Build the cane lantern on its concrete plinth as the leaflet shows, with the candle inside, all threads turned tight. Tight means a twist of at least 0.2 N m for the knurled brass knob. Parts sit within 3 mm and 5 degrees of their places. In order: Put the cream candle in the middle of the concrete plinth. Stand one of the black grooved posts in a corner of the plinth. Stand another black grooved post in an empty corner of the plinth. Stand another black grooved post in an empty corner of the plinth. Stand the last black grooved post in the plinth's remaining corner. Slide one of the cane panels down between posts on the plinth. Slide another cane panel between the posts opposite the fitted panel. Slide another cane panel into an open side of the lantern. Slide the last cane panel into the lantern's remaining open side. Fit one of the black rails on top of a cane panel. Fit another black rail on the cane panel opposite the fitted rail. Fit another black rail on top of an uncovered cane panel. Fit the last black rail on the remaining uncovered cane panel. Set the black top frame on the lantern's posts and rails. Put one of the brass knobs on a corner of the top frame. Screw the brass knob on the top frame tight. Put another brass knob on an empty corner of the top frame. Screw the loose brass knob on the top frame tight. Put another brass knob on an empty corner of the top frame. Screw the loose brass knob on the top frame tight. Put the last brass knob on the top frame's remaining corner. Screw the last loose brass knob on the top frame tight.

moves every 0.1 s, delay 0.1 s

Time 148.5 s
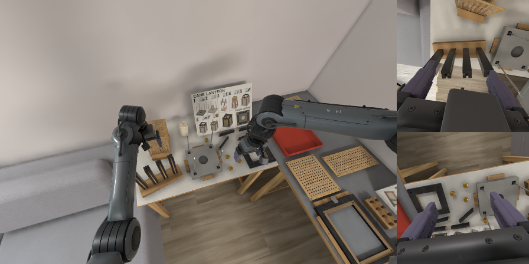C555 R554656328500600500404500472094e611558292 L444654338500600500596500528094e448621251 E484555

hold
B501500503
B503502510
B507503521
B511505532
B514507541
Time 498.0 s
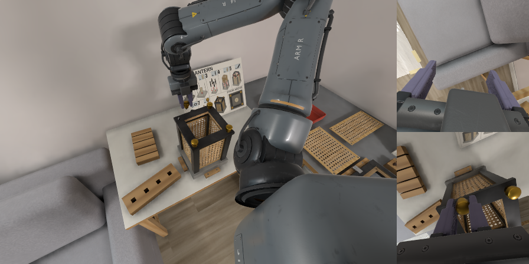C552 R489608369506600504593493535025e555515352 L381640215475596509506493600094e471629189 E414552

R488497483501467498500
R489497485501470498500e491496499
R490497487501475498500e493504506
R493498490500481498500e495505506
R496499493500487499500
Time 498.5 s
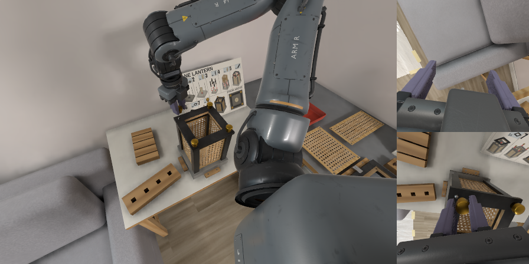C552 R484606361507599510563489577025e550513352 L381640215475596509506493600094e471629189 E414552

R498499497
R499500499500499500500
hold
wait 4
R501499500
hold
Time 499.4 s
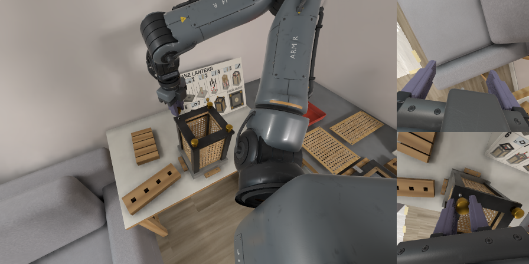C552 R482606359506599510554488584025e549513352 L381639215475596509506493600094e471629189 E414552

hold
hold
R500508500
R500515500
R500514500
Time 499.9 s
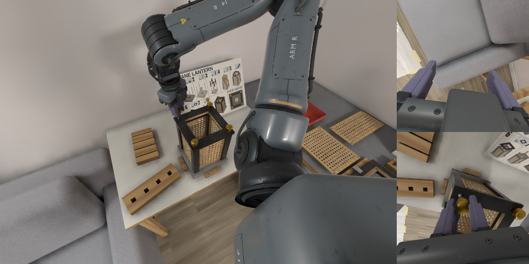C552 R483608359507599510554488584025e549513352 L381640215475596509506493600094e471629189 E414552

R500510500500499500500
R500507500
R500506500500501500500
R500504500500508500500
R500504500500515500500
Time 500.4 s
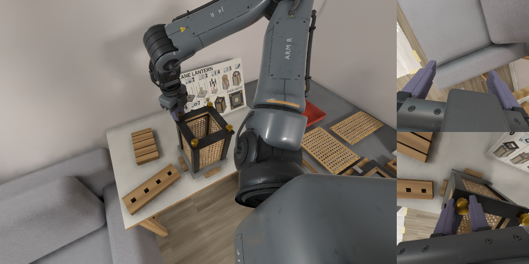C552 R483612359507599510555488583025e547515355 L381639215475596509506493600094e471629189 E414552

R500504500500518500500
R501504500500519500500
R501501500500519500500
R501501500500518499500
R501501500500518499500
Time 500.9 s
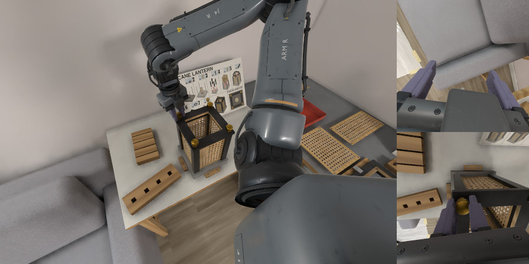C552 R482613359509599507579488560025e546517356 L381640215475596509506493600094e471629189 E414552

R501501500500519500500e497496497
R501501500500519500500e496490493
R501501500500518499500
R501501500500518499500
R501501500500517500500
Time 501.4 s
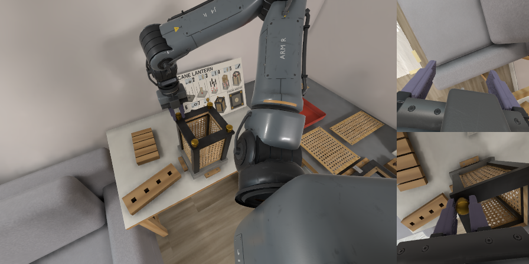C552 R482613359511599504594488533025e544516355 L381640215475596509506493600094e471629189 E414552

R501501500500511500500
hold
hold
R500500500
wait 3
R500500500500500500514
hold
hold
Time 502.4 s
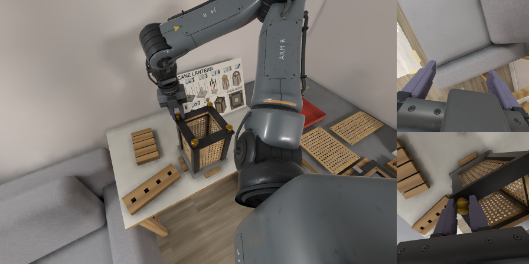C552 R482613359511599502598488517025e544517356 L381640215475596509506493600094e471629189 E414552

hold
R500500500500499500500
R501501500498483500500
R502501500496463501500
R501501500495452502500
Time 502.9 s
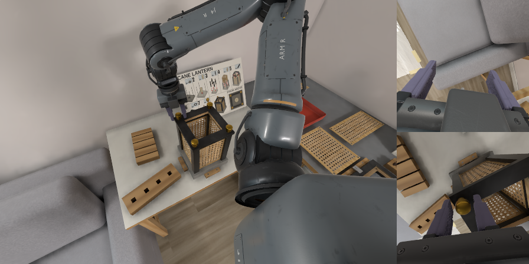C552 R482614359511599502596489527039e544517356 L381640215475596509506493600094e471629189 E414552

R500500500495450502500
R500500500495450502500
R500500500496450502500e507500499
R500500500497449502500e507504502
R500501500497449502500
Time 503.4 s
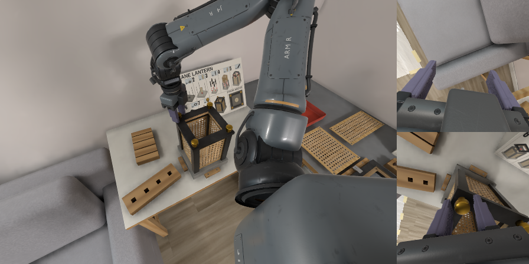C552 R483614359506600501535497594039e548515354 L381640215475596509506493600094e471629189 E414552

R499500500497450502500
R500500500498450502500e507502500
R500500500498450502500e508507504
R500500500499450503500
R500500500499449502500
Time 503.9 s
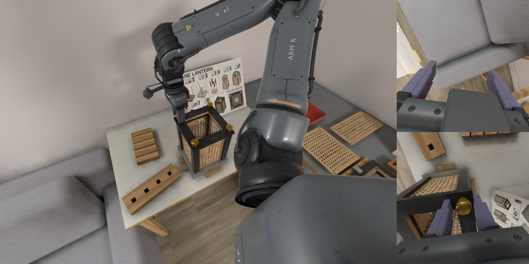C552 R483614359502600500443501582039e551516354 L381640215475596509506493600094e471629189 E414552

R500500500500451500461e501501501
R499500500500467500500e502507506
R499500500500487500500
R501500500
hold
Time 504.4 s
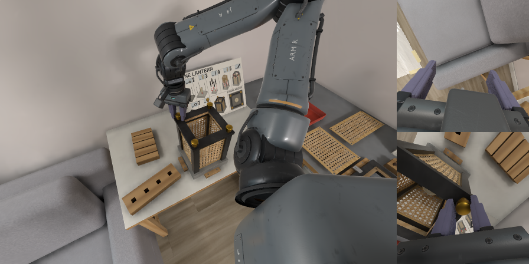C552 R482614359500600500404500527025e553517355 L381640215475596509506493600094e471629189 E414552

hold
R501500499500502500500
R501500499500519500500
R501500499499540500500
R501500499499551500500
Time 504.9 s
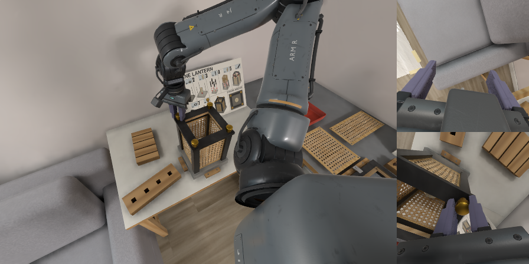C552 R482614359500600500411500545025e553517355 L381640215475596509506493600094e471629189 E414552

R501500500500555500500
R501500500500555500500
R501500500500555500500
R501500500500555500500
R501500500500555500500e499497498
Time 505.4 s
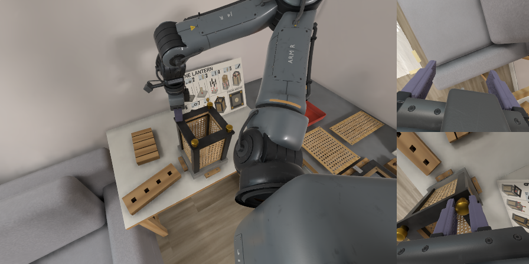C552 R482614359500600500492500600025e554522359 L381640215475596509506493600094e471629189 E414552

R501500500500554500500
R501500500500554500500e500501501
R501500500499554500500
R501500500499554500500e500496497
R501500500500554500500
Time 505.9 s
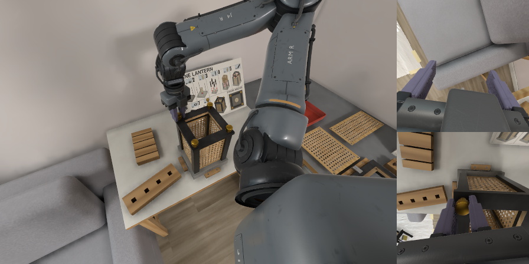C552 R482614359500600500582500558025e554524359 L381640215475596509506493600094e471629189 E414552

R501500500500554500500e501502501
R501500500500554500500
R502500500500554500500e500495496
R502500500500554500500
R502500500500554500500e501502501
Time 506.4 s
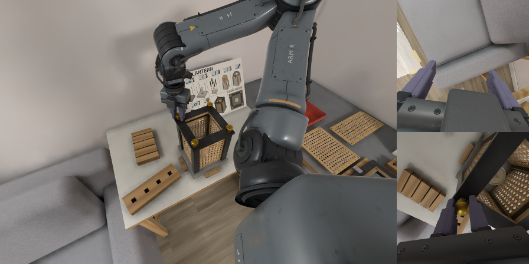C552 R482614359500600500592500460025e554522359 L381640215475596509506493600094e471629189 E414552

R501500500500554500500
R502500500500554500500e500496497
R502500500500554500500e500494495
R502500500500554500500
R502500500500554500500e501506504
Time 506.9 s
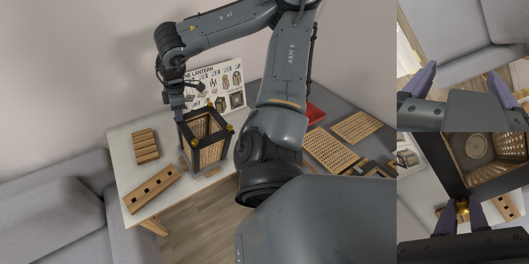C552 R482614359500600500513500401025e554522358 L381640215475596509506493600094e471629189 E414552

R502500500500554499500e499494497
R502500500500554499500
R502500500500553500510e501502501
R502500500500537500509
R502500499499515499500
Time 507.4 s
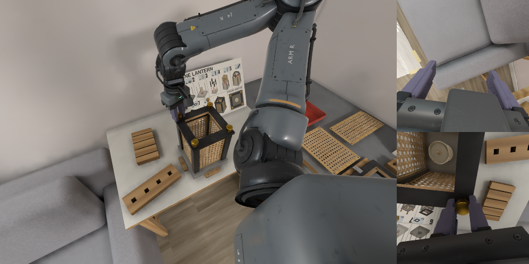C552 R482614359499600500429500429025e554523359 L381640215475596509506493600094e471629189 E414552

R501500499499504500500
hold
hold
hold
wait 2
R500500500500477500500
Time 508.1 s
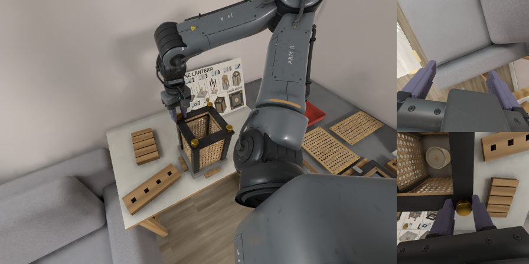C552 R483614359500600500420500440034e554524359 L381640215475596509506493600094e471629189 E414552

R500500500500454500500
R500500501500447500500
R500500500500446500500e497489493
R500500500501446500500
R500500500500446500500
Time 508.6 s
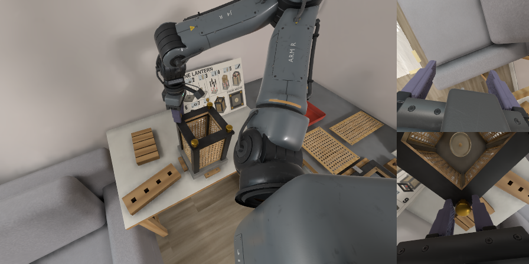C552 R483614359500600500492500400034e554520357 L381640215475596509506493600094e471629189 E414552

R500500500500446500500
R500499500500446500500e498490491
R500500500500446500500
R500500500500446500500e501502502
R500500500500446500500
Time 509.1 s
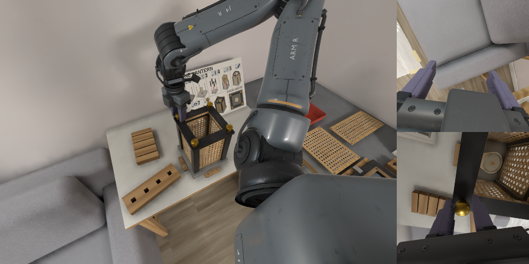C552 R483614359500600500581500442034e552515353 L381639215475596509506493600094e471629189 E414552

R499500500500446500500
R500500500500446500500e500500499
R500500500500446500500e503505503
R500500500500446500500
R500500500500446500500
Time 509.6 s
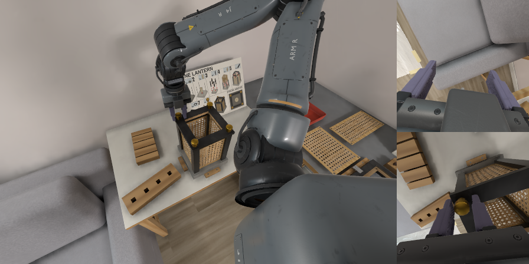C552 R483614359500600500592500540034e552516354 L381640215475596509506493600094e471629189 E414552

R500500500500446500500e502503503
R500500500500446500500
R500500500500446500500
R501500500500446500500e500499499
R500500500499446500500e502505503
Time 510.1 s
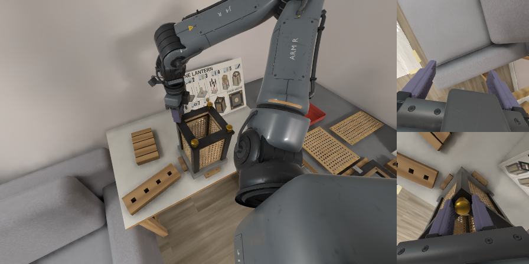C552 R483614359500600501513499599034e552515353 L381640215475596509506493600094e471629189 E414552

R499500500500446500500
R500500500500446500500e499497498
R500500500500446500500e501503503
R500500500500446500500
R500500500500450500500
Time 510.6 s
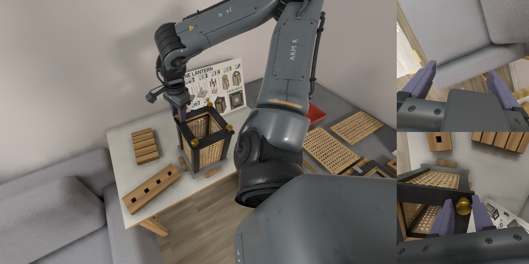C552 R483614359500600500428500570034e553516354 L381640215475596509506493600094e471629189 E414552

R500500500500469500500
R500500500500489500500
hold
R500500500500500500467
hold
hold
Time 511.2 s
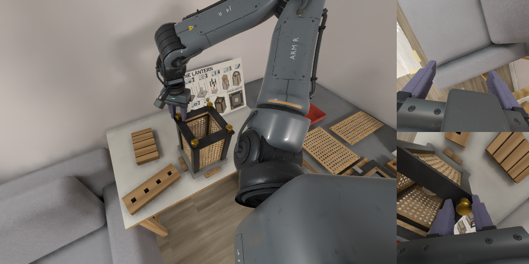C552 R483614359500600500404500528034e552515353 L381640215475596509506493600094e471629189 E414552

hold
hold
hold
R501500500500504499500
R501500500499523499500
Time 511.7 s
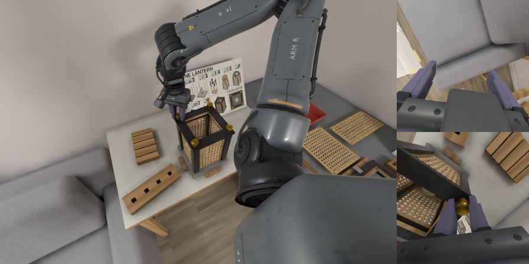C552 R482614359499600500404499528025e552515353 L381640215475596509506493600094e471629189 E414552

R501500500499544500500
R502500500500553500500
R501500500500554499500
R501500500500553499500
R501500500500554500500
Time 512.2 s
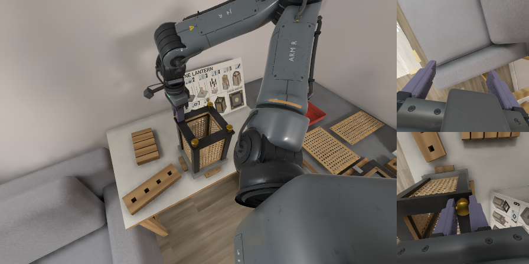C552 R482614359500600500458500591025e553519356 L381640215475596509506493600094e471629189 E414552

R501500500500554500500
R501500500500554500500
R501500500500554500500
R501500500499554500500e499497498
R501500500499554500500
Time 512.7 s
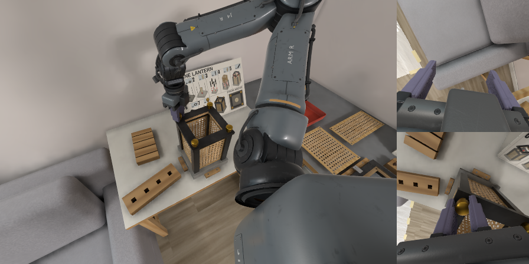C552 R482614359500600500556500583025e554524359 L381640215475596509506493600094e471629189 E414552

R502500500500554500500e500501500
R501500500500554500500
R501500500499554500500e499496497
R501500500499554500500
R502500500500554500500e501502501
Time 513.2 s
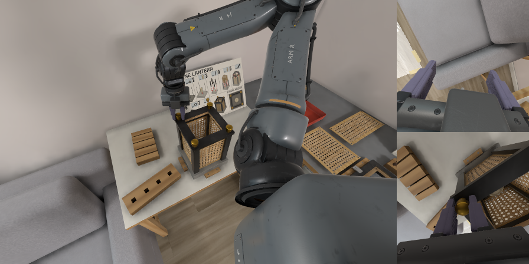C552 R482614359500600500600500495025e554523359 L381640215475596509506493600094e471629189 E414552

R502500500500554500500
R502500500500554500500e500496497
R501500500500554500500e499493495
R502500500500554500500
R502500500500553500500e501504502
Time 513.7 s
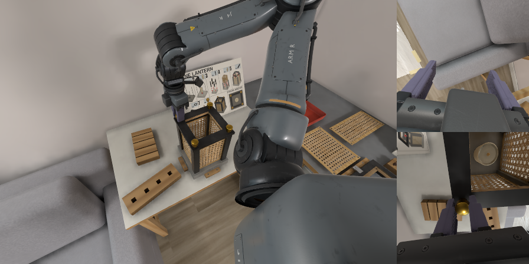C552 R482614359500600500547500412025e554522358 L381640215475596509506493600094e471629189 E414552

R502500500500554499500e499495497
R502500500500554499500
R502500500500554500500e501503502
R502500500499554500500
R502500500499550500510
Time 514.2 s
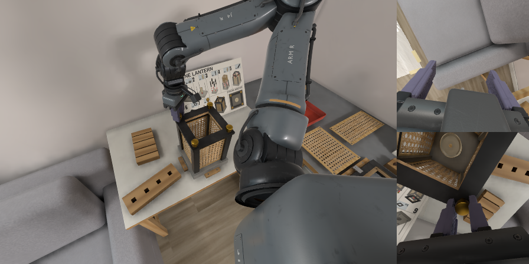C552 R482614359499600500449500414025e554523359 L381639215475596509506493600094e471629189 E414552

R502500500500532500509
R501500500500513499500
R500500500499503500500
hold
hold
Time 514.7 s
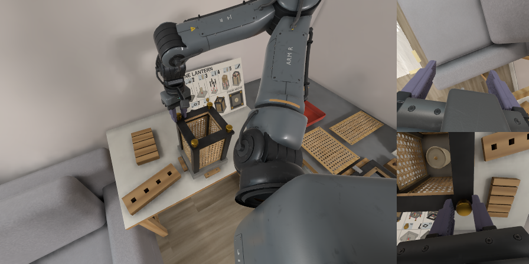C552 R483614359500600500419500441034e554526361 L381640215475596509506493600094e471629189 E414552

hold
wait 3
R500500500500477500500
R500500500500454500500e498491494
R500500500500447500500
R500500499500447500500
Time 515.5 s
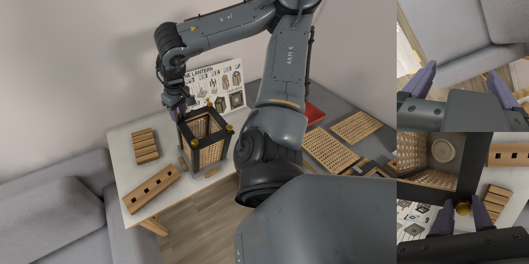C552 R483614359500600500444500417034e554524359 L381640215475596509506493600094e471629189 E414552

R500500499500446500500
R500500500500446500500
R500500500500446500500e498489492
R500500500500446500500
R500500500500446500500
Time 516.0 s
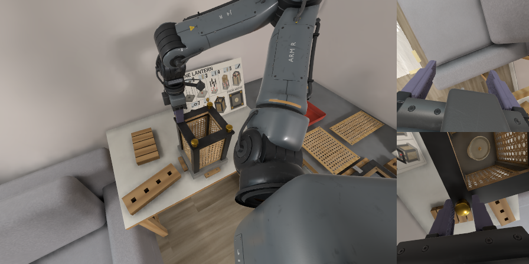C552 R482614359500600500542500409034e553519356 L381640215475596509506493600094e471629189 E414552

R500499500500446500500
R500500500500446500500
R500500500500446500500e501501501
R500500500500446500500
R500500500500446501500
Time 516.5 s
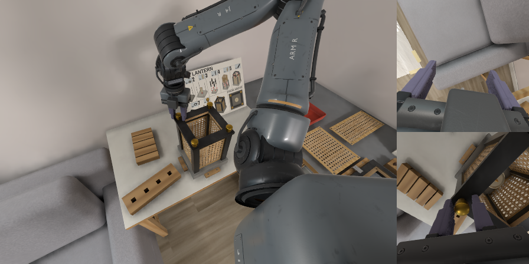C552 R483614359500600500598500479034e552516354 L381639215475596509506493600094e471629189 E414552

R500500500500446500500e501503503
R500500500500446500500
R500500500500446500500
R501500500500446500500e499496497
R500500500500447500500e502505504
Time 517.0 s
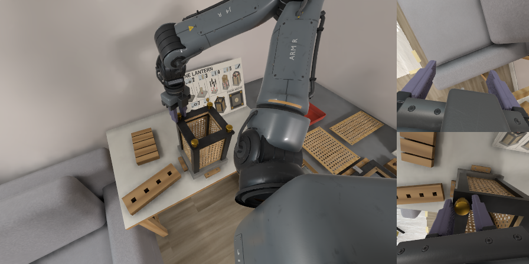C552 R483614359500600500561500580034e552515353 L381640215475596509506493600094e471629189 E414552

R500500500500447500500
R499500500500446500500
R500500500500446500500e500500499
R500500500500446500500e502505503
R500499500500446500500
